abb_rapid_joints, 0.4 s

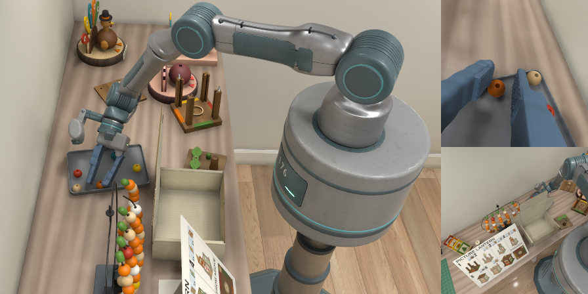R joints 45 92 58 64 61 30, 595 -295 37, 50 62 -61, 80 -59 5, 29. Torso joints 426. Base. Camera 734 757 1218, -32 -64 -70, -93 35 10
MoveAbsJ [45.4,92.3,57.7,64.1,61.0,30.5], vmax, fine, tool0;
g_MoveTo 29.1;
Set_torso [425.6];
Set_base [0.0,0.0,0.0];

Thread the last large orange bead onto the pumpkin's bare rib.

MoveAbsJ [45.2,94.4,52.0,62.5,62.4,34.2], vmax, fine, tool0;
Set_base [0.1,0.1,0.0];
